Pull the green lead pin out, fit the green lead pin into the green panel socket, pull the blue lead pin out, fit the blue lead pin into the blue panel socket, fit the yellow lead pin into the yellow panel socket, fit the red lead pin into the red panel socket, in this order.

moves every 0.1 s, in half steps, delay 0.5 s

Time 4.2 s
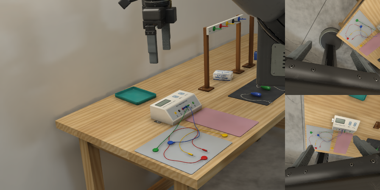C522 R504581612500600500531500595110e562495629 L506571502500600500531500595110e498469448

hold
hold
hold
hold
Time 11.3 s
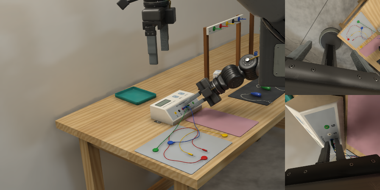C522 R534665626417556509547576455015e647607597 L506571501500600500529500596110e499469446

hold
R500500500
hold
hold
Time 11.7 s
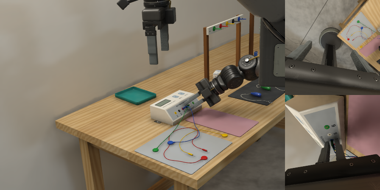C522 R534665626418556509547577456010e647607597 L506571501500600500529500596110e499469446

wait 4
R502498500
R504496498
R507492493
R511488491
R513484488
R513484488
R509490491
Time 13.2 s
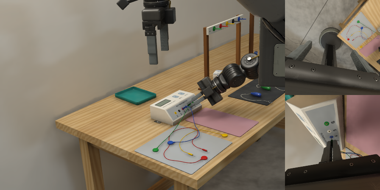C522 R536662624418556510547577456004e650605596 L506571500500600500529500596110e499469446

R500498500
hold
R502500504
R507500509
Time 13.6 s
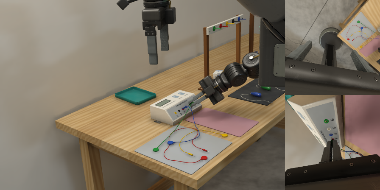C522 R537662624418556509547577456004e651605596 L506571501500600500529500596110e499469446

R516500518
R526500529
R531502534
R528502531
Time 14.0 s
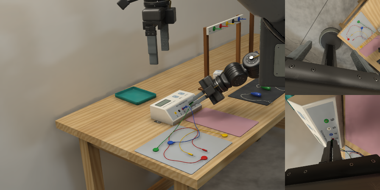C522 R537661624417556509547577456004e651605596 L506571501500600500529500596110e499469446

R519502524
R508502517
R501504510
R497506508
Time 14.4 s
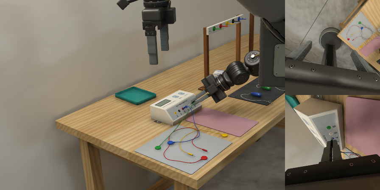C522 R541662628417556510547577456004e653603598 L506571501500600500529500596110e499469446

R493508507
R493508505
hold
R496502502
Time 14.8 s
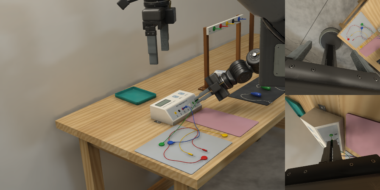C522 R544662633417556509547577456004e654601600 L506571501500600500529500596110e499469446

hold
R498502502
hold
hold
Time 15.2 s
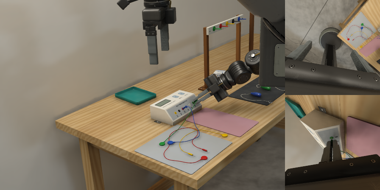C522 R543664634417556509547577456004e652601600 L506571500500600500529500596110e499469446

R498502502
R496504502
R493506505
R491510507
R491510509e489500509
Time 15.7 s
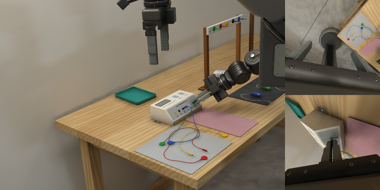C522 R543664634417556509547577456004e652601601 L506571500500600500529500596110e499469446

R491510509
hold
hold
hold
hold
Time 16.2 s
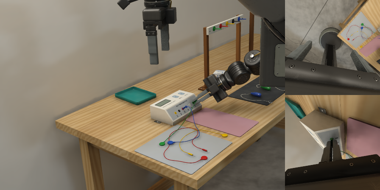C522 R543664635417556509547577456004e651602601 L506571500500600500529500596110e499469446

R497504504
R498502502
R498500500
R500498500
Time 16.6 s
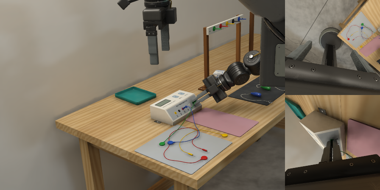C522 R542665635417555509547577456004e650602602 L506571500500600500529500596110e499469446

hold
hold
R500498498500500500511
hold
hold
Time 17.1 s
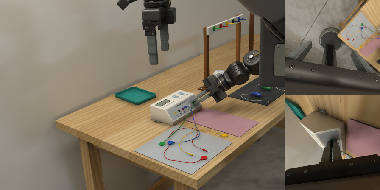C522 R542665635418556509547576456004e651601602 L506571501500600500529500596110e499469446

hold
hold
hold
R508496499
R516490498
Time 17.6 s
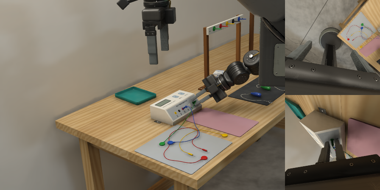C522 R542665635418556509547576456015e651601602 L506571501500600500529500596110e499469446

R530480496
R540472495
R541470491
R531474488
R507484479
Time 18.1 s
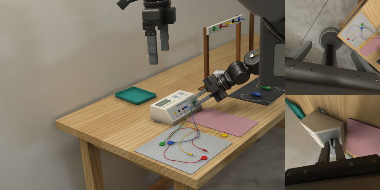C522 R543664635418556509547576456015e652601601 L506571501500600500529500596110e499469446

R482492468
R465496460
R456500455
R457502459
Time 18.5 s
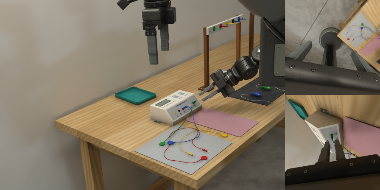C522 R552658633418556509547576456015e660595600 L506571501500600500529500596110e499469446

R464504468
R469508482
R475512493
R476516501
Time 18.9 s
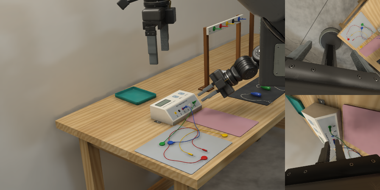C522 R547657627418556509547576456015e660597598 L506571501500600500529500596110e499469446

R474516503
R474518503
R476518501
R478516503
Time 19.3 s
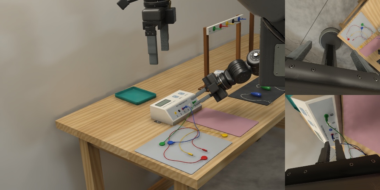C522 R539658621418556509547577456015e655603595 L506571500500600500529500596110e499469446

R480512503
R484510502
R490508501
Re495498509
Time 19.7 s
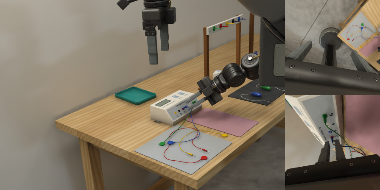C522 R534662621418556509547576456015e650606595 L506571501500600500529500596110e499469446

hold
hold
R500500498500498500485
hold
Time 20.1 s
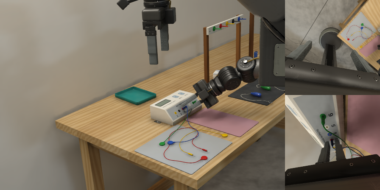C522 R530665622418556509547576456015e645609595 L506571501500600500529500596110e499469446

R500498500500500500500
hold
hold
hold
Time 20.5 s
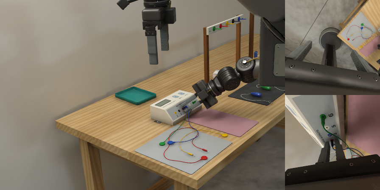C522 R530665622418556509547576456015e645609596 L506571501500600500529500596110e499469446

hold
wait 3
R502498500
hold
hold
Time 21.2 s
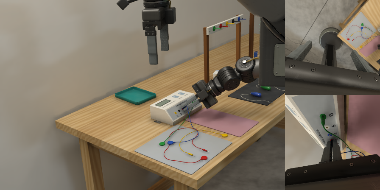C522 R530665622418556509547576456004e645609596 L506571501500600500529500596110e499469446

R504496498
R505494495
R509490493
R511488491
R513486488
R511488491
R507492493
R503494496
hold
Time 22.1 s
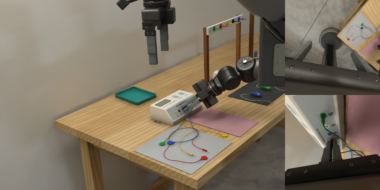C522 R531664621418556509547576456004e646608596 L506571501500600500529500596110e499469446

hold
hold
hold
hold
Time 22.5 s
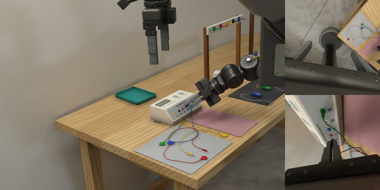C522 R533662619418556509547576456004e648607595 L506571500500600500529500596110e499469446

hold
hold
R502500504
R505502507
R510502513
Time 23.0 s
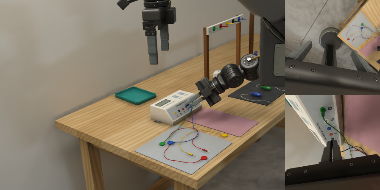C522 R533661619418556509547576456004e649607595 L506571501500600500529500596110e499469446

R514502516
R514502518
R510502515
R505502511
R501504508
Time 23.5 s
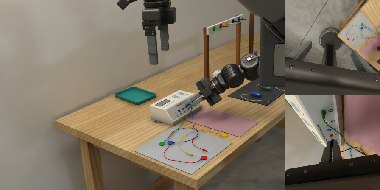C522 R534662620418556509547576456004e649607595 L506571501500600500529500596110e499469446

R495506507
R493506507
R493506505
R497506504
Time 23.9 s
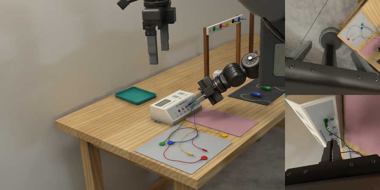C522 R536662624418556509547576456004e650605597 L506571501500600500529500596110e499469446

R496504502
hold
hold
R498504502
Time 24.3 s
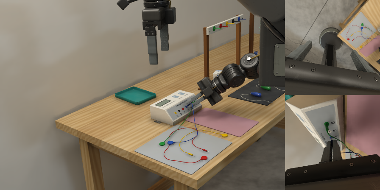C522 R535663625418556509547576456004e649605597 L506571501500600500529500596110e499469446

R496504502
R495508505
R493510507
R491510507
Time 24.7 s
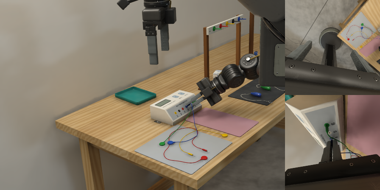C522 R535664625418556509547576456004e648606598 L506571500500600500529500596110e499469446

R491510507
R495508505
hold
hold
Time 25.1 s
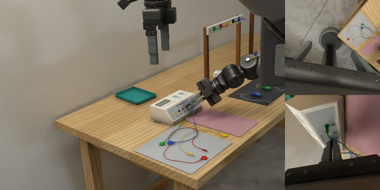C522 R535664626417556509547577456004e648606598 L506571500500600500529500596110e499469446

hold
R496504502
R498504502
R500502500
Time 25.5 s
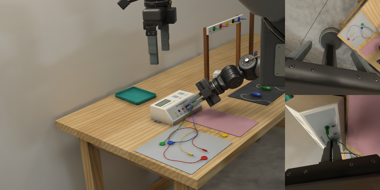C522 R534665626417556509547577456004e647606598 L506571500500600500529500596110e499469446

R500500498
hold
hold
hold
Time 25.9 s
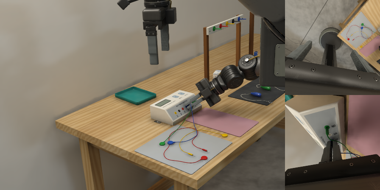C522 R534665626417556509547577456004e647606598 L506571500500600500529500596110e499469446

R500500498498500500511
hold
hold
hold
hold
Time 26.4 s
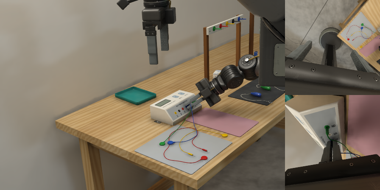C522 R534665626418556509547576456004e647606598 L506571501500600500529500596110e499469446

hold
hold
hold
R508494499
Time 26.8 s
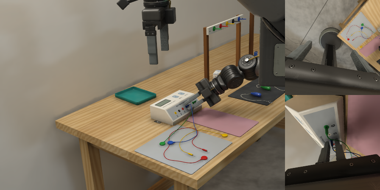C522 R534665626418556509547576455015e647606598 L506571501500600500529500596110e499469446

R518486498
R532478496
R544472494500498500507
R543470492
R535474492502494498500
R518484484501484496500
R503494475501470494500
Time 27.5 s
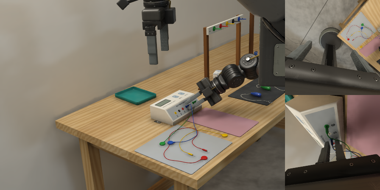C522 R536664626418556509547576455015e649605598 L506571501500600500529500596110e499469446

R493502463501454490500
R492504453502440488500
R491502445504428485500
R492502440508422483500
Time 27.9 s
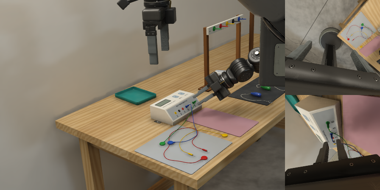C522 R545657624418557506549576457022e658598599 L506571500500600500529500596110e499469446

R495502442512420482500
R497502444512418484500
R497500446515418488500
R499500448517418490500
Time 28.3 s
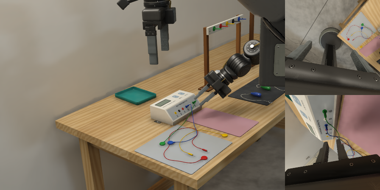C522 R544658616425563479566572480022e649590616 L506571501500600500529500596110e499469446

R500500450517418492500e378502525
R496500450517418494500e372492524
R494500452520418497500e370482521
R494500454520418499500e371476514
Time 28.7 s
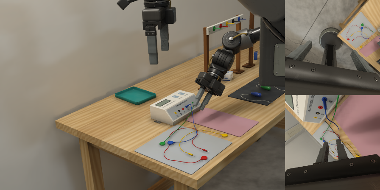C522 R543658605450572452573565520022e634585629 L506571501500600500529500596110e499469446

R492500455519418504500e373474504
R492500457517418506500e374472496
R491500459517418508500e377468487
R489500459515418510500e378464479
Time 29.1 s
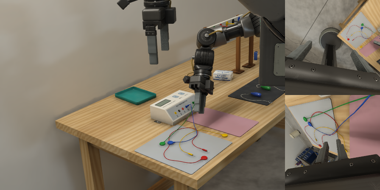C522 R543659594485580442551556565022e610584635 L506571501500600500529500596110e499469446

R487500459514418514500e382458473
R487502459512420515500e385454466
R487500459510422515500e390452459
R485500460508420517500e397456453
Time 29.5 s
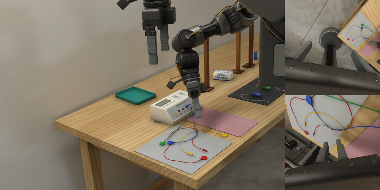C522 R541659585514587454503546589022e585579636 L506571501500600500529500596110e499469446

R485500460504420518500e413468449
R485502458500420518500e429484447
R482506456498420518500
R482512454496420519500
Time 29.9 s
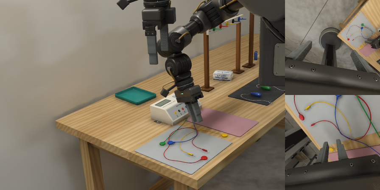C522 R538659576527594478443534575022e555568629 L506571501500600500529500596110e499469446

R480518452494422517500
R480520452490422515500
R482518452488422514500
R484514454488424514500
